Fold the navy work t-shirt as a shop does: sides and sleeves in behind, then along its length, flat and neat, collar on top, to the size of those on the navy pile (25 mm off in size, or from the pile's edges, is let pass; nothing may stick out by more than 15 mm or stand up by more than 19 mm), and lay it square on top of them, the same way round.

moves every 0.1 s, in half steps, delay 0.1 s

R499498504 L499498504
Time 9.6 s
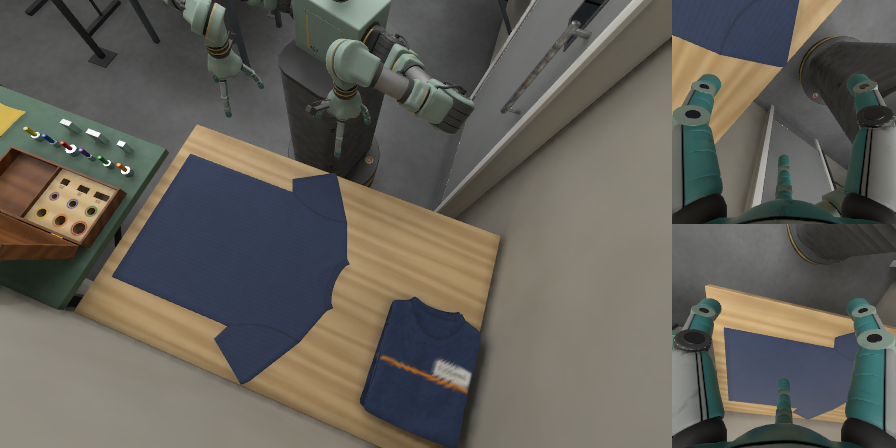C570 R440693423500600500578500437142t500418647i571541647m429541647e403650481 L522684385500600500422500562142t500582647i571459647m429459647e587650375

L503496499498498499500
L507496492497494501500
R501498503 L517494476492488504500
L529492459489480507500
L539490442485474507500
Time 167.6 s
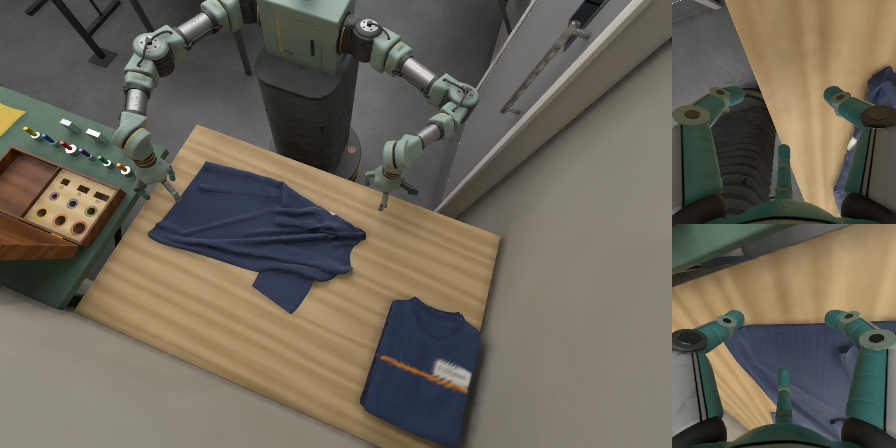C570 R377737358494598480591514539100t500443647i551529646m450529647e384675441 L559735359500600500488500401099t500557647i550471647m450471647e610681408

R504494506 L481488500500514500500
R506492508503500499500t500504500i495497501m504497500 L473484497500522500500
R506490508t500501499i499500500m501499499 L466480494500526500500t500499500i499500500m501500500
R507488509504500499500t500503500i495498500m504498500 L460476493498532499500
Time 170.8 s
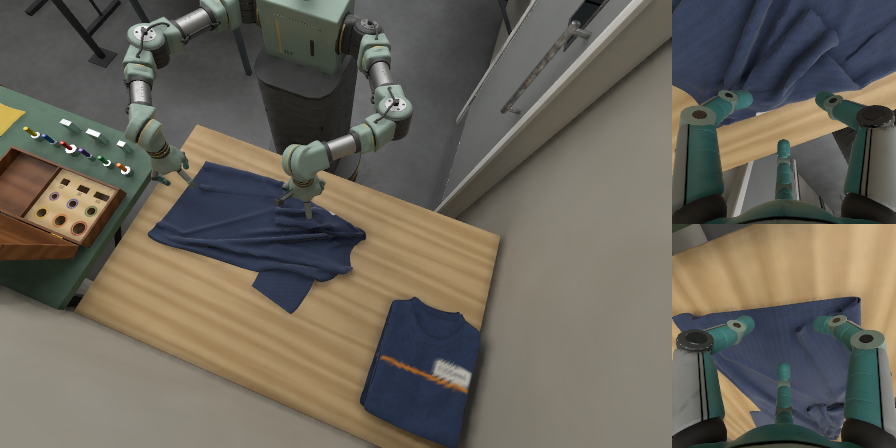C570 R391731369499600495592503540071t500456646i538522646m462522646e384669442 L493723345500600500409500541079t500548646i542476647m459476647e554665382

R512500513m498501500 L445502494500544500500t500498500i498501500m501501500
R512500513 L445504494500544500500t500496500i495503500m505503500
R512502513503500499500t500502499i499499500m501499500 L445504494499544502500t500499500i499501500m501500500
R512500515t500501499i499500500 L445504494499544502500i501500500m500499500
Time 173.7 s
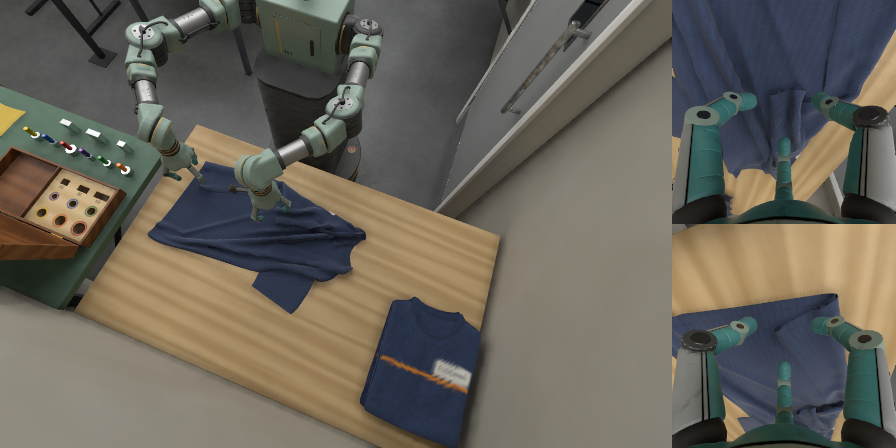C570 R397734374500600500592500540069t500458647i537521646m463521646e382669443 L467727340500600500460500592068t500543646i536479647m464479647e523667383

R510508495i496498500m504498500 L511516493t500499500i499500500m501501500
R514514490i498499500m502499500 L514524490t500495499i495503499m505503499
R517520487t500505500i496498500m504498500 L517532487t500497500i498501500m502501500
R516524484t500505500i496497500m504497500 L518538485t500498500i497502500
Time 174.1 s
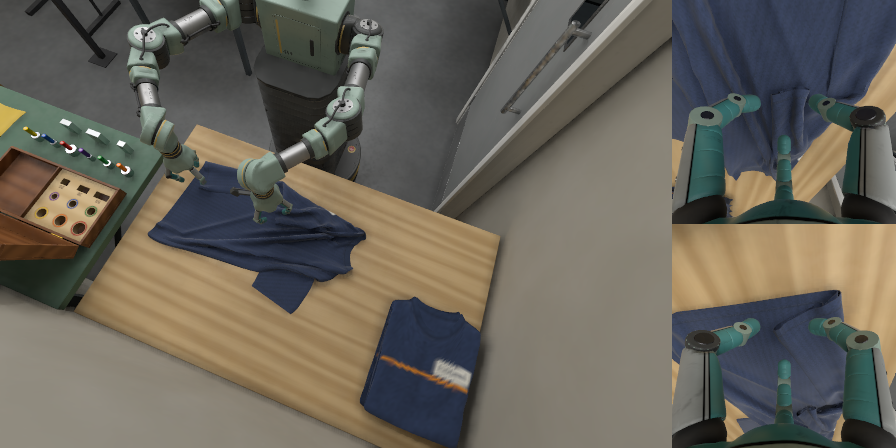C570 R398736372500600500592500540062t500462647i534520646m466520646e384670442 L468731339500600500461500592058t500538646i532482646m468482646e524670383

R515528486t500506500 L518542485t500495500i493504499m507504499
R514530490t500506500i496497500m504497500 L515546488i497502501m503502501
R511532493i496498500m504498500 L513546492i497502501m503502501
R510530495t500504500i496498500m504498500 L511544493t500496501i498501501m502501501
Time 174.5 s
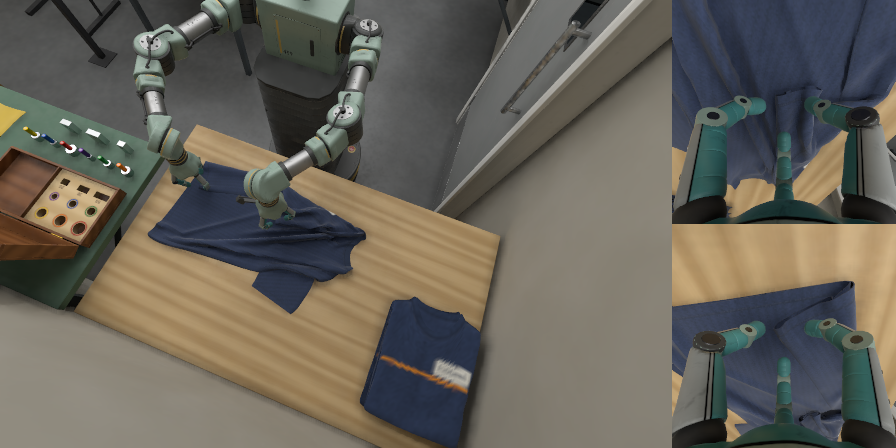C570 R401741370500600500592500540049t500469647i529517646m471517646e387674439 L471739336500600501460500592049t500534646i528484647m472484647e524674382

R508530496t500501500i499500500m501500500 L510542497t500496501
R504528499t500505499i496498499m504498499 L507538498i498501500
R502520501t500501500i498499500m502499500 L504530501t500497499i494503499m506503499
R501514503t500503499i496498499m504498499 L502518501t500499500i499500500m501500500
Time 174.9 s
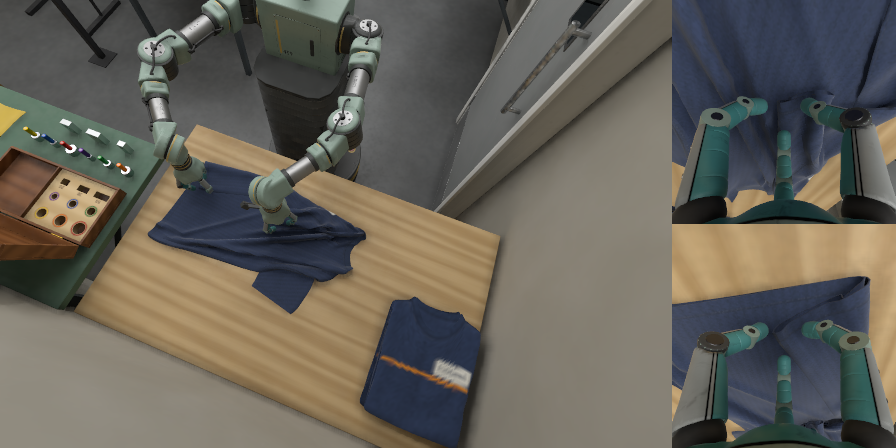C570 R401746369500600500592500540042t500473646i526515646m474515646e387677438 L472746335500600500460500592043t500530647i525485647m475485647e525679382

Rt500498501i500500501m501500501 L501508503
Rt500498500 Li502499500
R501498503i501500501m499500501
Rt500503500i497498500m503498500 Lt500496500i498502500m502502500
Rt500504499i496497498m504497498 Lt500495498i495504498m505503498
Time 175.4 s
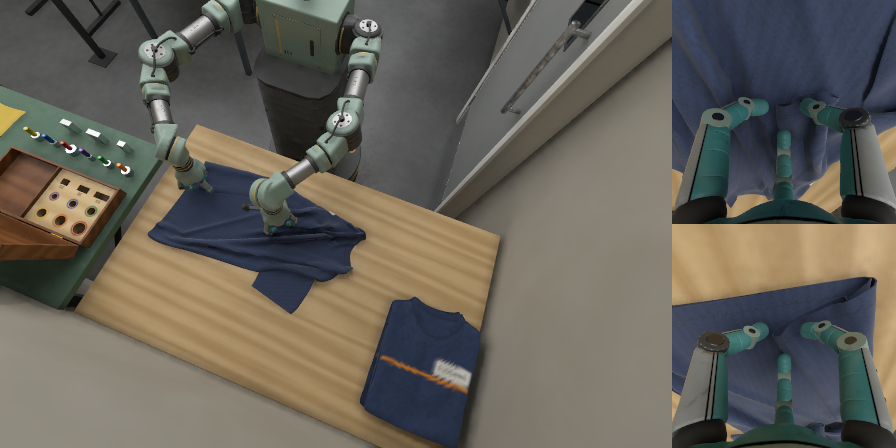C570 R401747369500600500592500540043t500471647i526515647m475515647e387678438 L472747335500600500460500592042t500529647i525485646m475485647e524680382

Rt500503500i497498500m503498500 Lt500491497i489507496m511506496
Rt500503499i496498499m504497499 Lt500489496i485508494m515508494
Rt500506498i492496497m508496497 Li489506495m511507495
Rt500501500i499500500m501500500 Lt500493498i492504497m508505497
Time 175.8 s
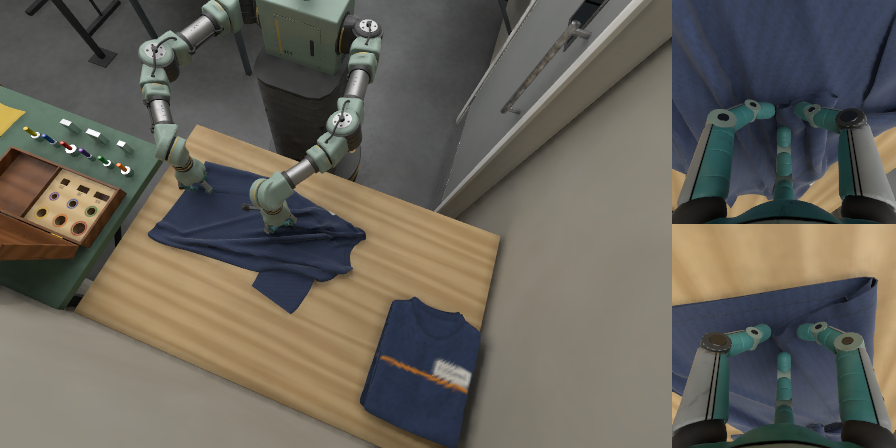C570 R401747369500600500592500540033t500475646i521512646m479512646e387678438 L472747335500600500460500592017t500519644i513492642m487492642e524680382

Rt500502499i497498499m503498499 Lt500495499i496503499m504503499
Rt500505499i494496498m506496498 Li497502500m503502500
Rt500509497i489493495m511493495 Lt500497500i497502500m503501500
R501498503 Lt500497500i497502500m503502500
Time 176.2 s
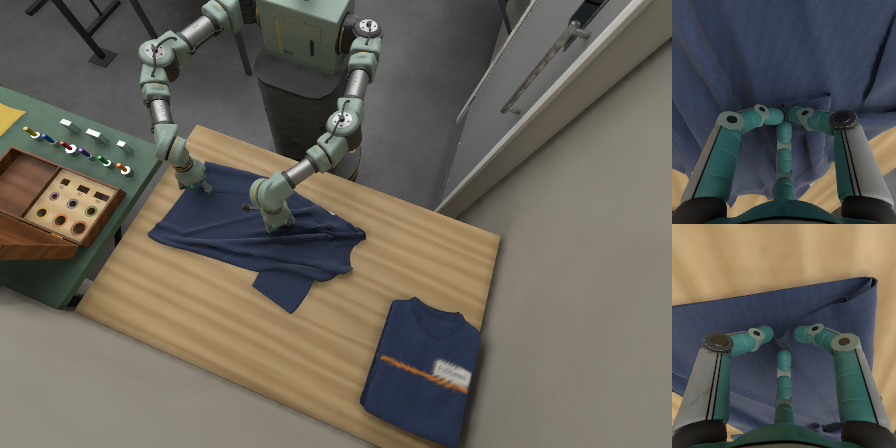C570 R401747369500600500592500540021t500480645i516509644m485509644e387678438 L472747335500600500460500592005t500513642i508496641m492496641e524680382

Rt500506498i493496497m507496497 L502498505i497502499m503502499
Rt500504499i496498499m504498499 Lt500496499i496502499m504502499
Rt500504500i497498500m503498500 Lm504503499
Rt500503500i497499500m503499500 L501498503t500495499i496502499
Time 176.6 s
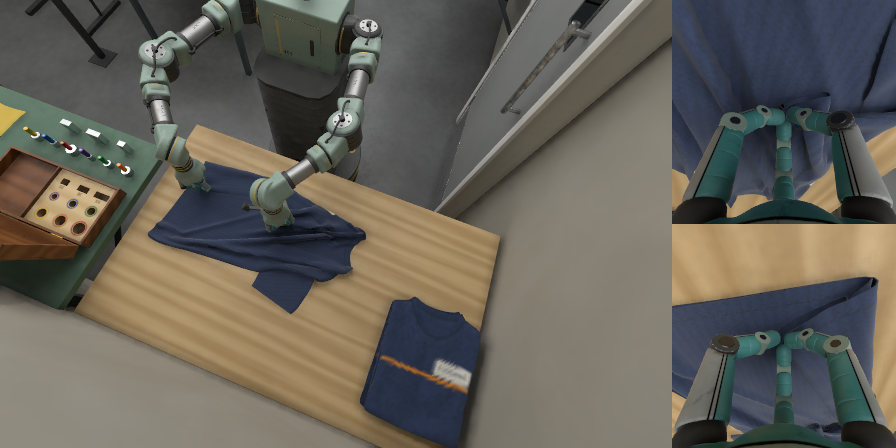C570 R401748369500600500592500540002t500488642i507504641m493504641e387678438 L472747335500600500460500592001t500512643i506496641m494496642e525680381

Rt500503499i497498499m503498499 Lm504503498
Rt500504499i496498499m504498499 Lt500494498i496503498
Li495503498m505504497
hold
Rt500505498i495497498m505497498 Lt500494497i495504497
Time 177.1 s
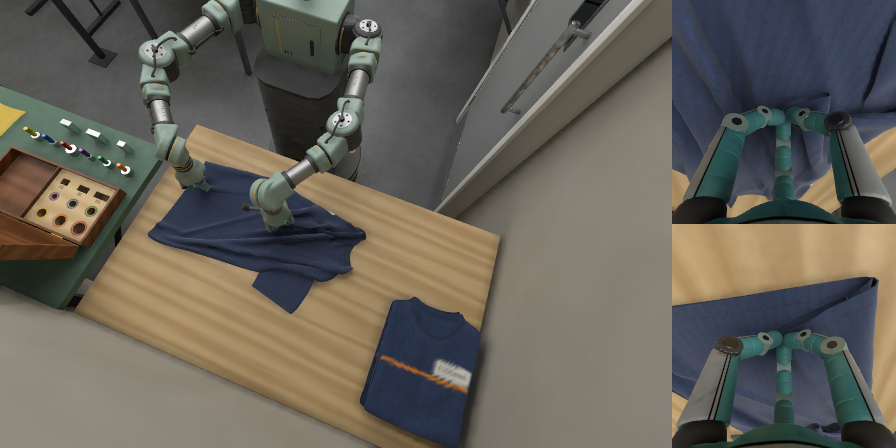C570 R401748369500600500592500540000t500490644i506504642m495503643e387678438 L472747335500600500460500592000t500511645i506496643m495496643e524680382

Li494504497m506504497
hold
Rt500506498i495497497m506497497 Lt500493497
hold
Ri494497497 Lm506504496
Rt500506497i494496497
Rm506496496 L502496505
R502494505 L504492506
R502486507t500507497m507496496 L506484506
R500476511 L507472509
R500468513 L509462512
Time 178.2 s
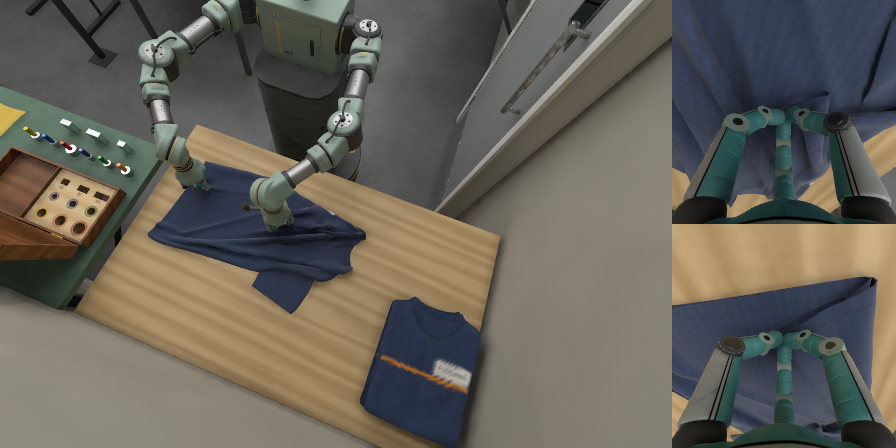C570 R401747369500600500592500540000t500490644i506504643m494504643e387677438 L472746335500600500460500592000t500511645i506496643m495496643e526678381

R499462515i493495496 L512454513
R501460515m507495496 L512452513
R502460513 L515454512
R502468513 L511462510
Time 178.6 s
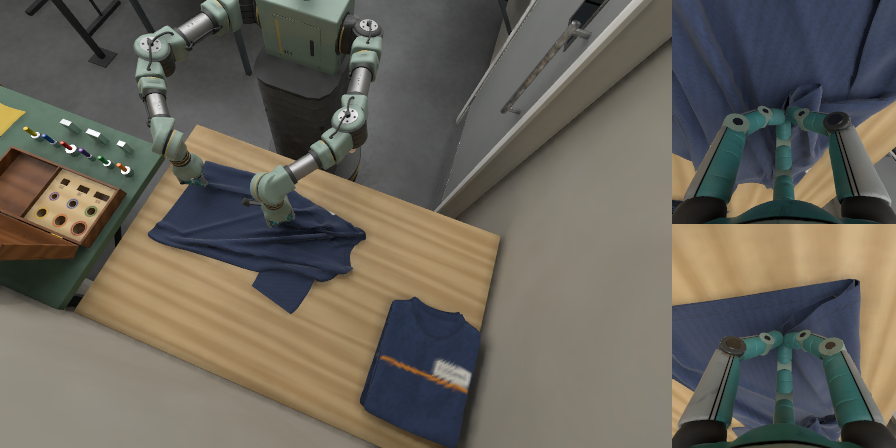C570 R401740371500600500592500540000t500490645i506504643m495504643e385673440 L474738337500600500460500592000t500511645i506496643m495496643e529673381

R499476508 L507470509
R500484506 L506482506
hold
hold
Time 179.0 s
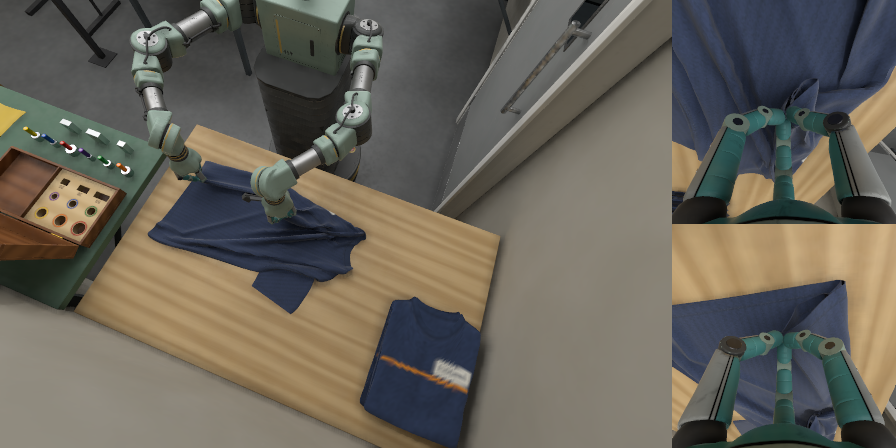C570 R401737372500600500592500540000t500490645i506504643m495503643e385671441 L475735337500600500460500592000t500511645i506496643m495496643e531671381

hold
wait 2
R501494504 L502490505
R500492506 L507484505
R501488509 L513470506
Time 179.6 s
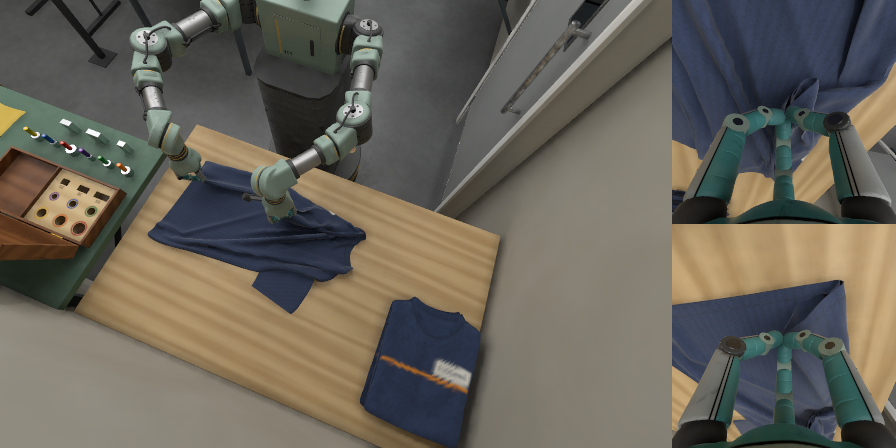C570 R401737372500600500592500540000t500490645i506504643m495503643e384671441 L475734337500600500460500592000t500511645i506496643m495496643e531670381

R502484513 L518458508
R502478518 L528442512
R501472522 L536430517
R502470526 L543426521e543466504
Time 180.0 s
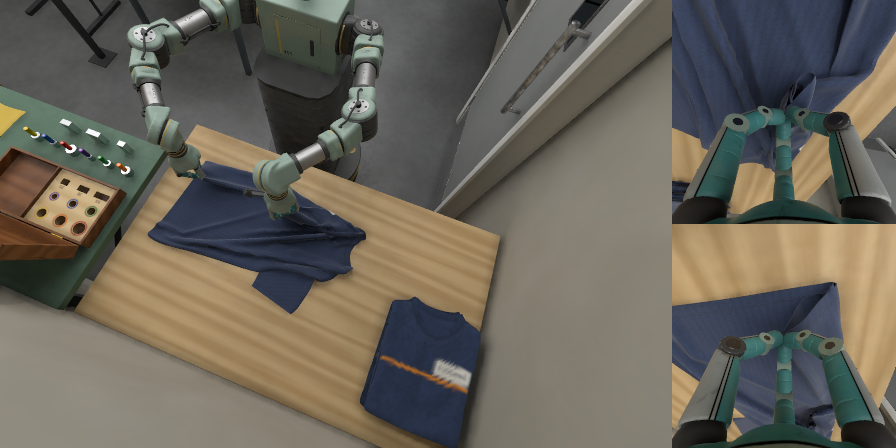C570 R401734375500600500592500540000t500490645i506504643m495503643e383669443 L479726339500600500460500592000t500511645i506496643m495496643e536665382

R503470529 L548426525e549464506
R505474529 L551432529
R504476531 L555438530
R505478534 L556448534
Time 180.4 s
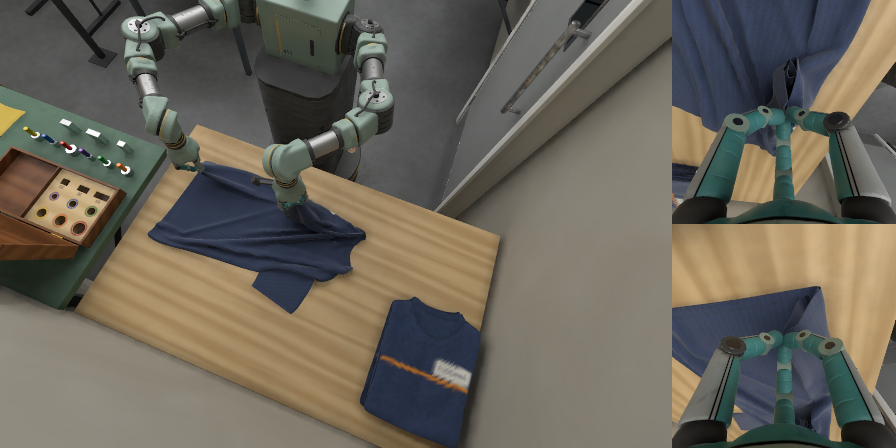C570 R402730380500600500592501540000t500490645i506504643m495503643e380666447 L488713343500600500461500592000t500511645i506496643m495496643e546658383

R506480536 L560456536
R506480536 L566462542
R508482539 L572466544
R507482541 L578468550
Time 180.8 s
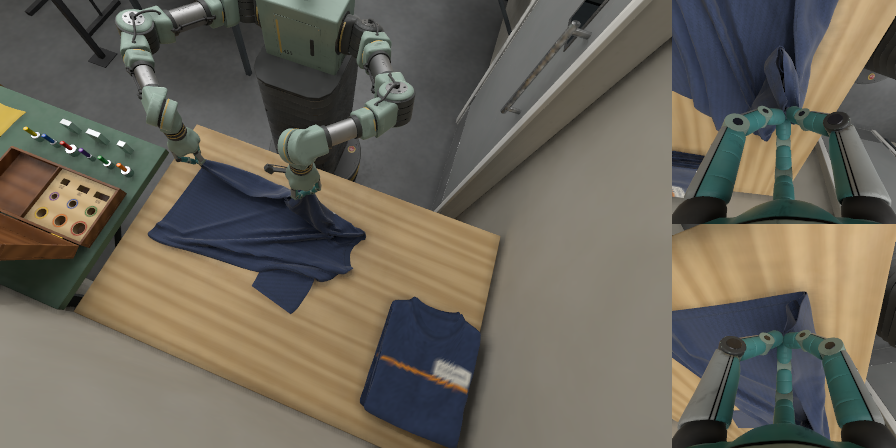C570 R403727386500600500592501540000t500490645i506504643m495503643e376664451 L499707350500600500460500592000t500511645i506496643m495496643e558654385

R508484543 L579472553
R510486544 L578476557
R510490546 L572482561
R511494546 L565488563
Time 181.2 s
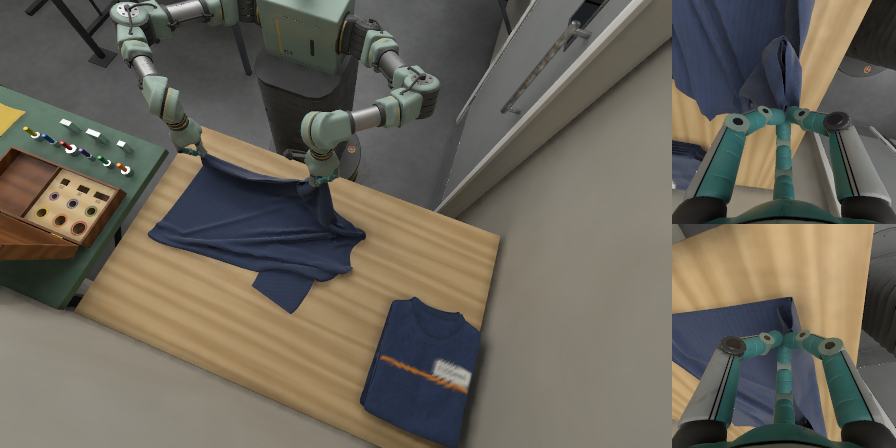C570 R404725392499600499592501540000t500490645i506504643m495503643e373662455 L511704358500600500460500592000t500511645i506496643m495496643e573652390

R511498548 L558496565
R513502549 L554504565
R514508551 L553514567t500493497
R516512552 L551522566
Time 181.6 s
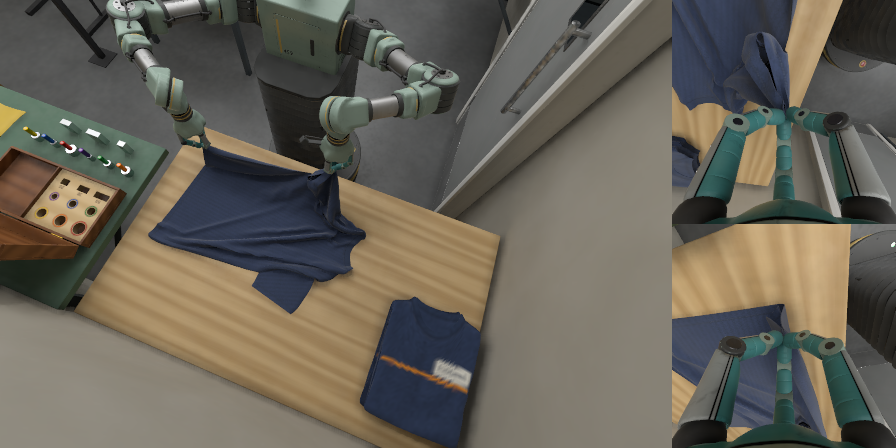C570 R407726401500600500592501540000t500490645i506504643m495503643e370663460 L522705369500600500461500592000t500511645i506496643m495497643e585654395

R515516554 L551528566i493504496
R516520552 L548532563t500493496i493505496m507504496
R516522552 L545536560
R516524550501500498500 L542538557
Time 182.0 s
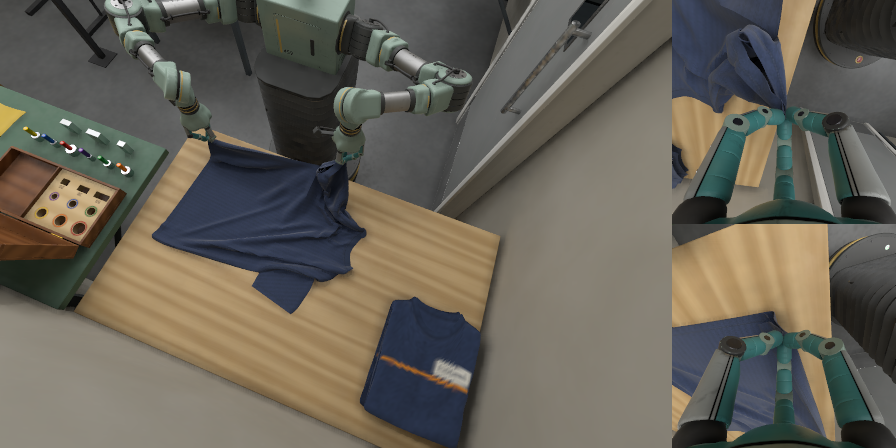C570 R409729408500600500592501540000t500490645i506504643m495503643e366665464 L529710378500600500460500592000t500511645i506496643m495498643e595659400

R515524548 L539538554
R516528546 L533540552
R515530543 L529542550
R515532541 L523544548500500500500
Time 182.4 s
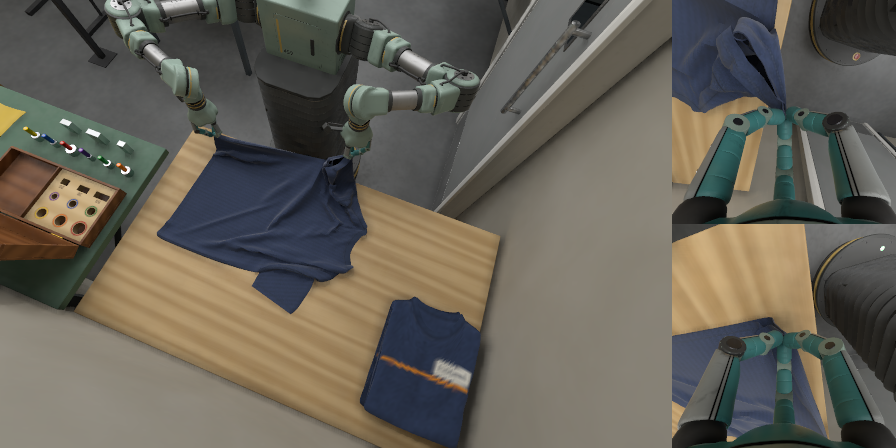C570 R412734415500600500592500540000t500490645i506504643m495503643e364668467 L535717387500600500460500592000t500511645i506496643m495498643e603664404

R514532539 L520544545
R512530534 L516540539
R510524527 L510534531
R506518519 L507524522
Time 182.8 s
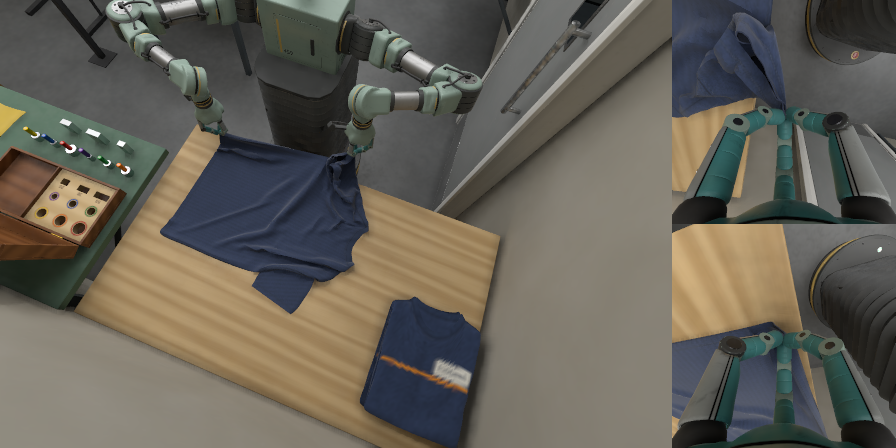C570 R414739421500600500592500540000t500490645i506504643m495503643e362672468 L538725393500600500460500592000t500511645i506496643m495498643e607668406

R504512512 L504516514
hold
R501502504 L501502504
hold
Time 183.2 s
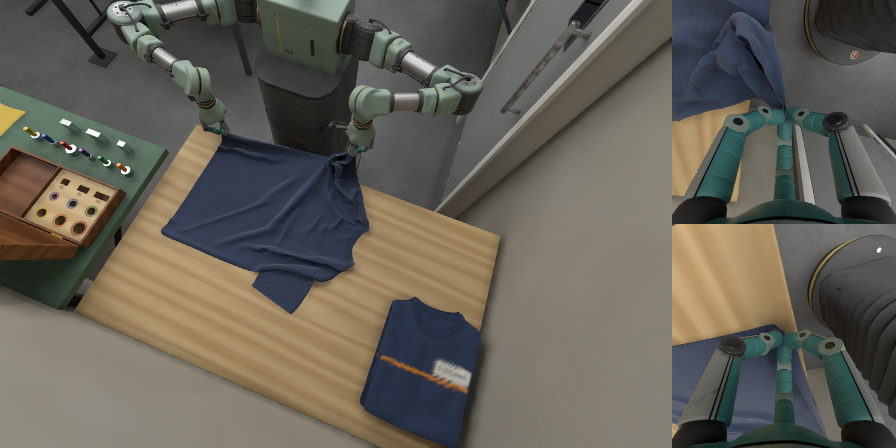C570 R414741422500600500592500540000t500490645i506504643m495503643e362673469 L538727395500600500460500592000t500511645i506496643m495498643e607670407

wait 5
R497498503 L499496502
hold
hold
hold
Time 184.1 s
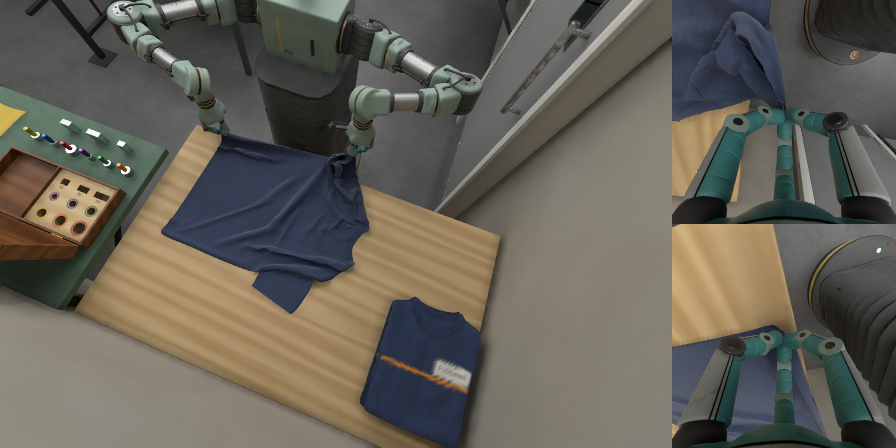C570 R414741422500600500592500540000t500490645i506504643m495503643e362673469 L538727395500600500460500592000t500511645i506496643m495498643e607670406

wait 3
R499498504 L498498506
R498498506 L497498508503500499500
R494498511 L493500514
R490498516 L492502518505500498500
R488498521 L487504525508500496500
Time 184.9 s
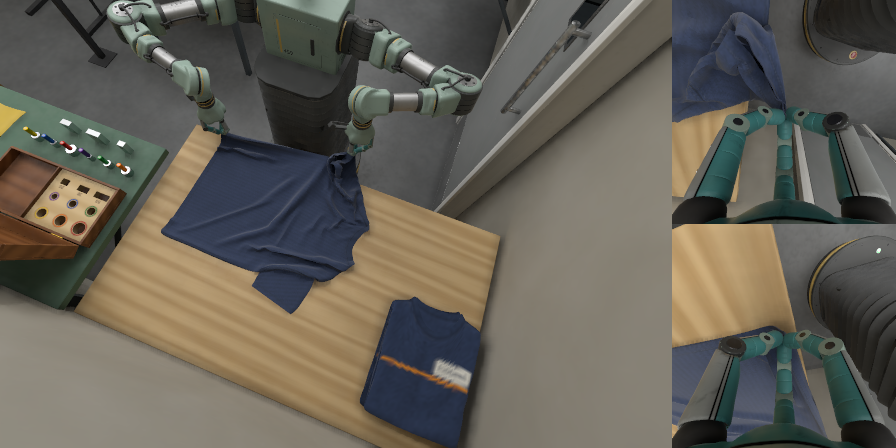C570 R413741423500600500592500540000t500490645i506504643m495503643e361673470 L537728396501600502460499592000t500511645i506496643m495498643e606669406

R485500524 L486504529510500495500
R484500526 L485504531510500495500
R484500526 L485504531510500497500
R484500526 L485504531510500497500
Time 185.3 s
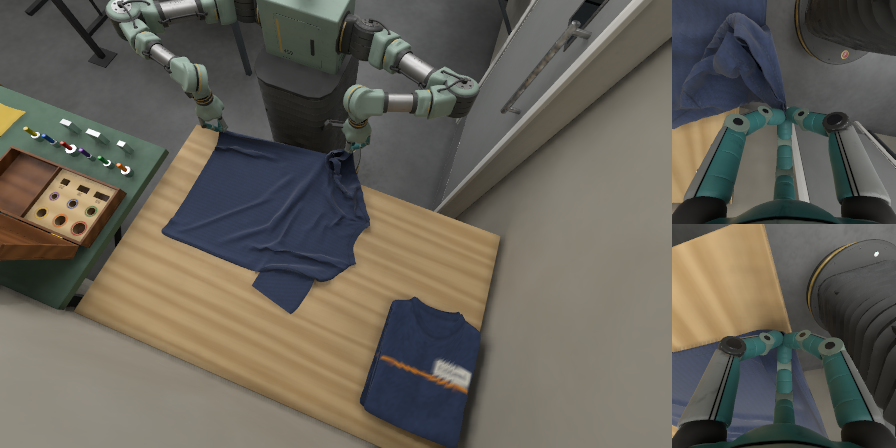C570 R411741427500600500592500540000t500490645i506504643m495503643e359674474 L535729401503600507460495592000t500511645i506496643m495498643e603669403

R484500526 L487506531511500498500
R484500526 L487506531512500496500
R484498526 L485506531512500496500
R484498526 L485504531510500495500
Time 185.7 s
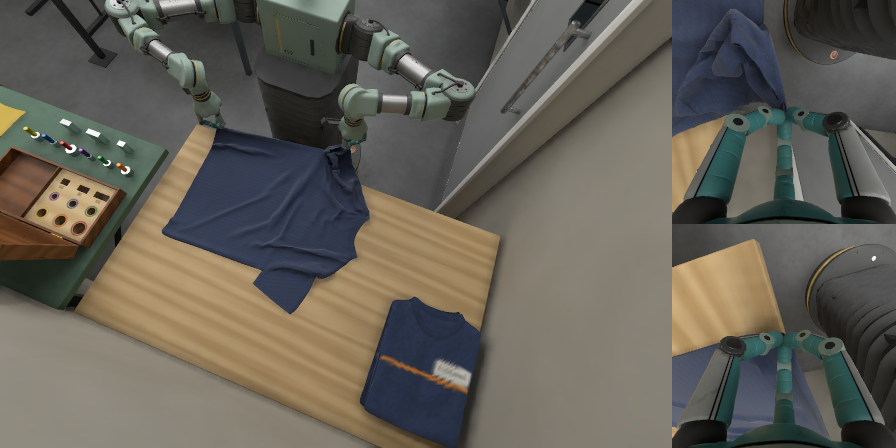C570 R409742431500600500592500540000t500490645i506504643m495503643e357674479 L533730406505599513460490591000t500511645i506496643m495498643e599669400

R484498526 L485504531510500495500
R484500526 L486504529510500497500
R484500526 L486506529510500497500
R485500524 L488506530510500497500
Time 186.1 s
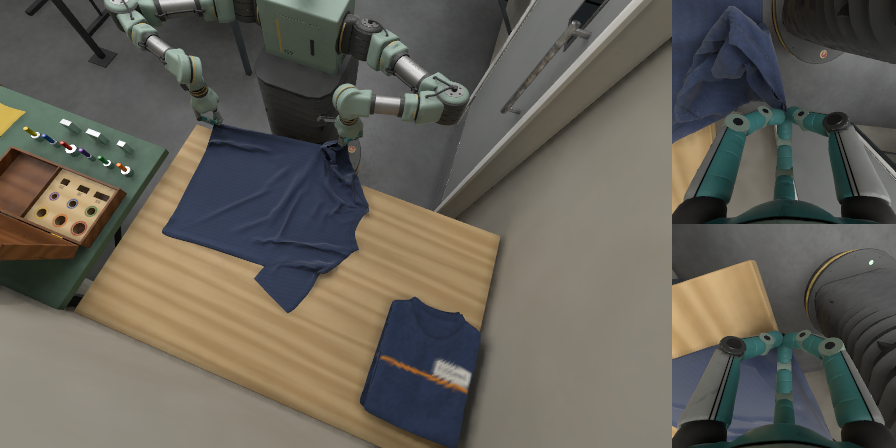C570 R406742435500600500592500540000t500490645i506504643m495503643e356674484 L530731410508598519460486590000t500511645i506496643m495498643e595670397

R488500521 L489504526510500497500
R492500516 L491502520
R494498511 L495500513505500498500
R497498508 L497500508
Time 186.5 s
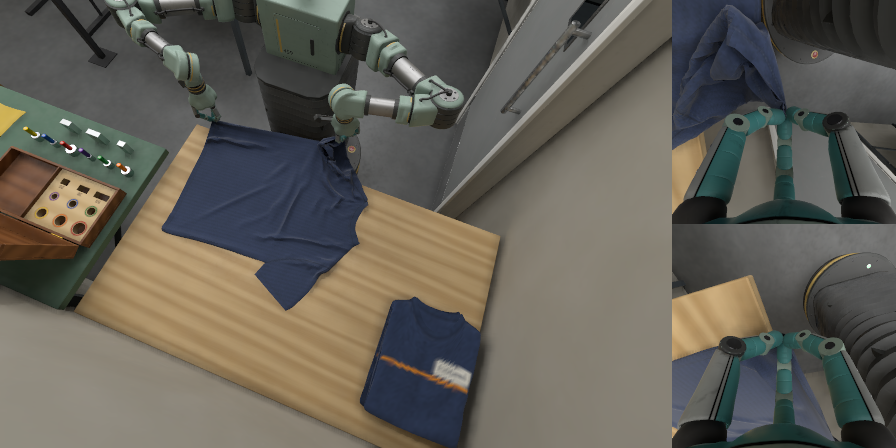C570 R404742438500600500592500540000t500490645i506504643m495503643e355675488 L528732414509597523460482590000t500511645i506496643m495498643e593671395

hold
hold
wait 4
L501502503501500503500
R500498500 L501508503502498505500
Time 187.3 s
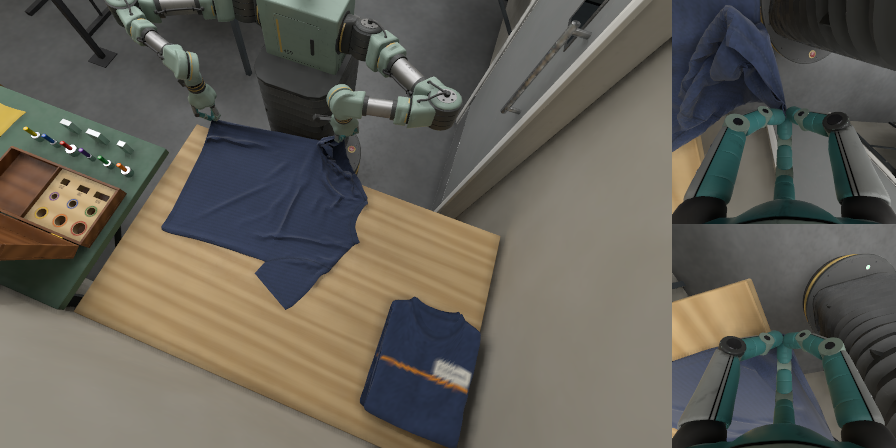C570 R404742439500600500592500540000t500490645i506504643m495503643e354675488 L528732415510597524459482590000t500511645i506496643m495498643e592671394

L504520501502496511500
R503500499 L504532499505496517500
L507544498507494522500
R504500499 L505552498510494527500
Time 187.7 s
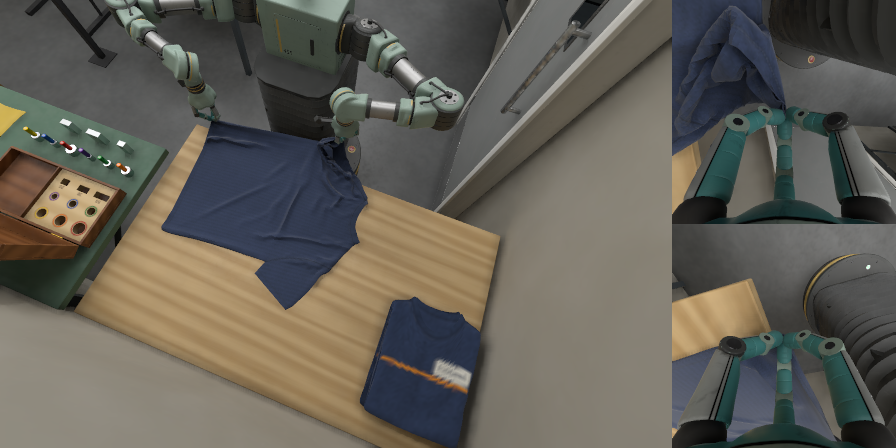C570 R404743438500600500592500540000t500490645i506504643m495503643e355675488 L528736415503596527459477588000t500511645i506496643m495498643e598676397

R504500499 L505556498511492529500
R504502499 L505558498511492529500
R504502499 L505556498508492530500
L505554498507492530500
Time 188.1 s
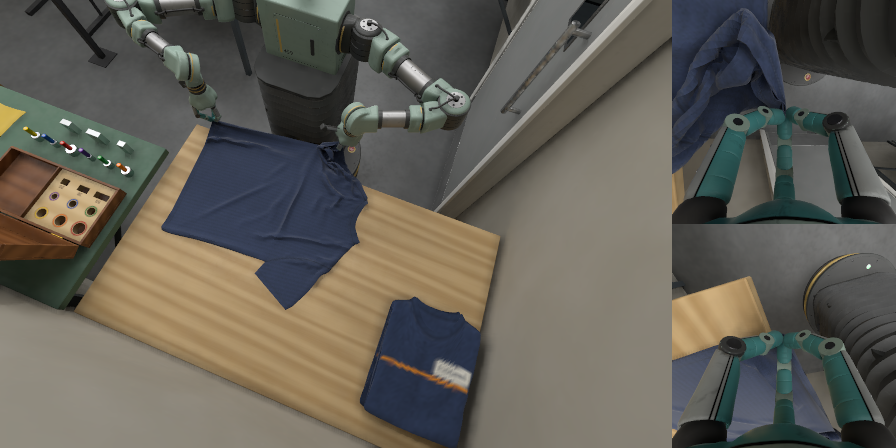C570 R405743438500600500592500540000t500490645i506504643m495503643e355675487 L529747414484593533461463584000t500511645i506496643m495498643e607684405

R503500499 L504552495502492530500
R504500499 L504550495498492531500
R504502499 L500550494495490532500
R504502499 L501548492495490532500
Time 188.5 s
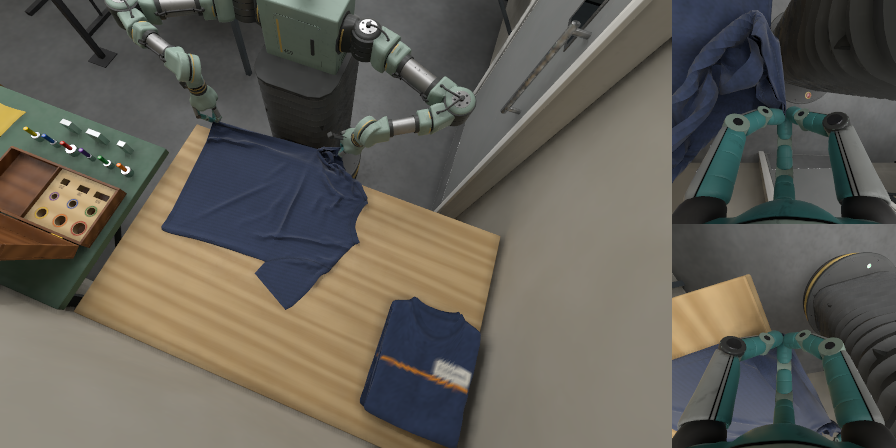C570 R405743437500600500592500540000t500490645i506504643m495503643e355676486 L529755413469589533464457582000t500511645i506496643m495498643e614688413

L498546489493490532500
R503502499 L498544489493490532500
R503502499 L496544488493490532500
R504502499 L496544488494490530500
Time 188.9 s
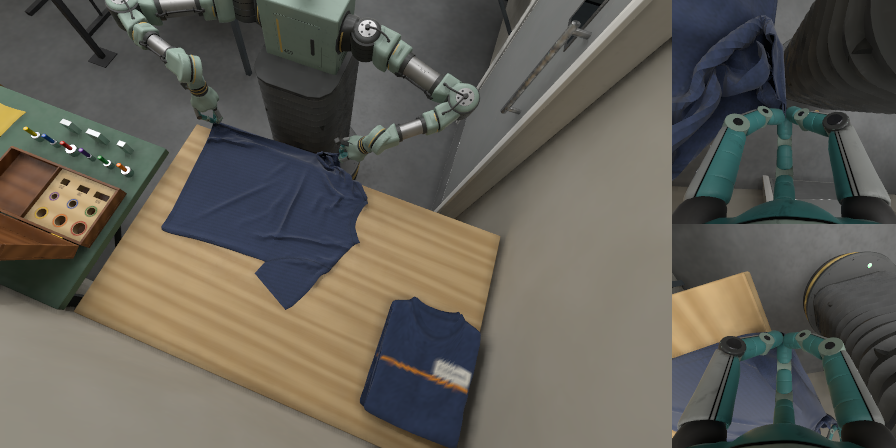C570 R406744437500600500592500540000t500490645i506504643m495503643e355676485 L528763411451583528467453582000t500511645i506496643m495498643e619691419

R504502501 L496544486492488529500
R504502501 L496542486488488528500
R502502501 L496540488483486524500
R503502499 L496540488481484523500
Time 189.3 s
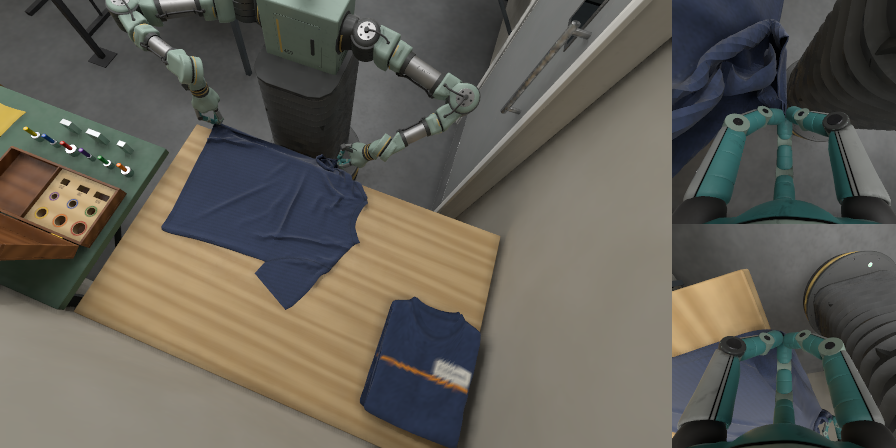C570 R406745437500600500592500540000t500490645i506504643m495503643e355676484 L526770408436574521470451582000t500511645i506496643m495498643e620693422

L494538487480484521500
R504500499 L493538485478484520500
R504500499 L491538484478484520500
R504502499 L491536484478484520500
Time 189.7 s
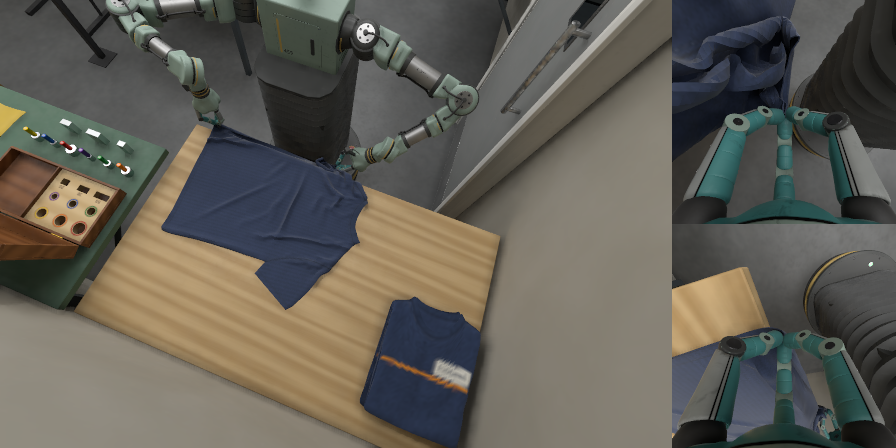C570 R407745436500600500592500540000t500490645i506504643m495503643e356677484 L525777406426567507469457585000t500511645i506496643m495498643e621696423

L491534484481486519500
R502502501 L494528487484488516500
L497520490488490511500
L498512495491494507500
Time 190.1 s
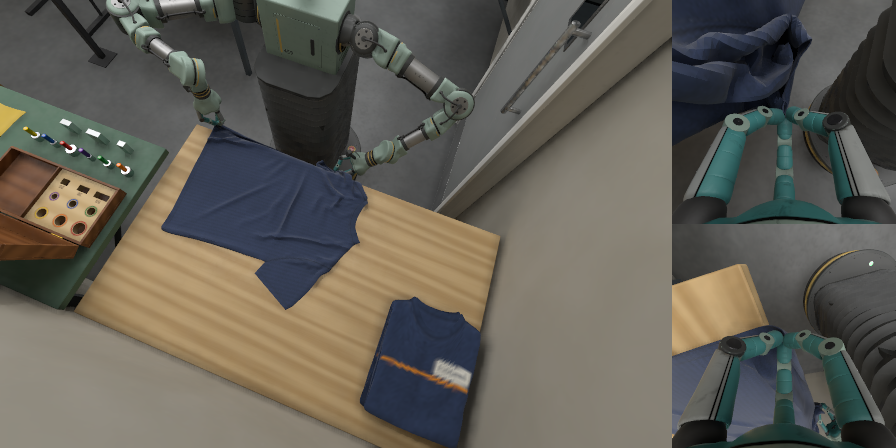C570 R407746436500600500592500540000t500490645i506504643m495503643e356677483 L523782402420559495466462586000t500511645i506496643m495498643e621703426

hold
L498502499497498501500
hold
hold
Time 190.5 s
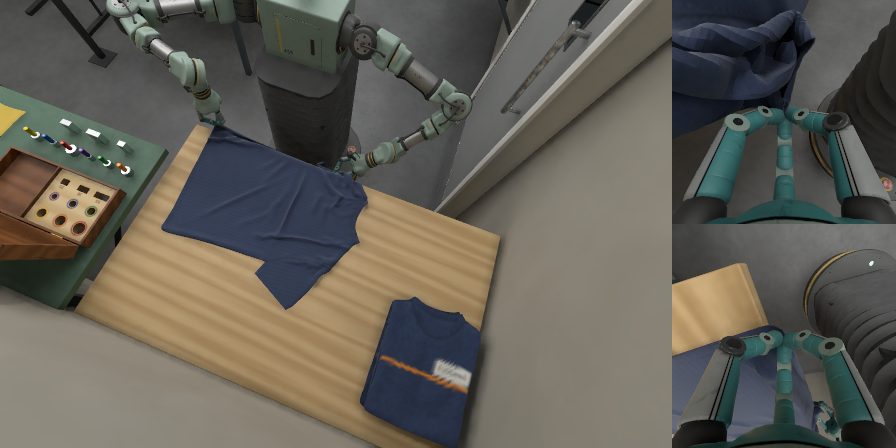C570 R407746436500600500592500540000t500490645i506504643m495503643e356677483 L523784402419557491465464586000t500511645i506496643m495498643e621705427

L501496503
hold
hold
hold
hold
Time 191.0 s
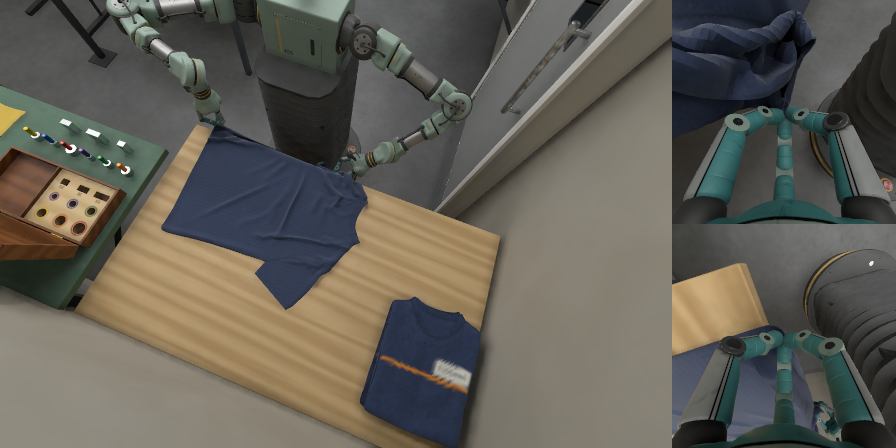C570 R407746436500600500592500540000t500490645i506504643m495503643e356677483 L523784402419557491465464586000t500511645i506496643m495498643e621705427

hold
Lt500494497i494504496m505502497
Lt500501500i502500500m497497501
Lt500511501i512494502m487492503
Lt500514502i516492504m484489504
Lt500513502i514492503m486491503
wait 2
